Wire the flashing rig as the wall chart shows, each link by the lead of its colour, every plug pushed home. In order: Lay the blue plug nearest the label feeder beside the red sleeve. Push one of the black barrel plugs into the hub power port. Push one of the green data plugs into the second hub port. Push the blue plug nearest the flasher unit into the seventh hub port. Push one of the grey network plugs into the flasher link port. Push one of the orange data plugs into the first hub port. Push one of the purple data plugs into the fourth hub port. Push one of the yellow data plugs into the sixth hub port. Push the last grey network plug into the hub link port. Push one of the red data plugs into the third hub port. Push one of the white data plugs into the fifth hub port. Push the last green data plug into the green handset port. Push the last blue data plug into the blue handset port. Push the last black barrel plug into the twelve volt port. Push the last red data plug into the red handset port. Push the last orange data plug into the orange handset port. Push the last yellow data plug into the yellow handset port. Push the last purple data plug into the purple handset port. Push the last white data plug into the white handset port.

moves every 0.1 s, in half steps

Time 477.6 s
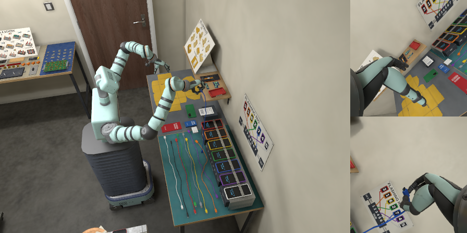C548 R528749518553585501576452545003t516527591i515548592m505537553e453771463 L463786611499600500402499481080t513510603i518411604m503410605e396766661

R496498495t501518490
R494498489
R494498483499502503500
R492500477499502504500
R492500471499502504500
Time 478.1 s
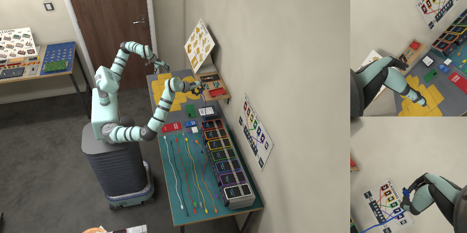C548 R527750514551586500577454544003t515527591i515548592m505537553e452771461 L463786611499600500402499481080t513510603i518411604m503410605e396766661

R490502465498504505500
R488502460498504505500
R488502453498504507500
R487504445499506509500
R485504440497506510500
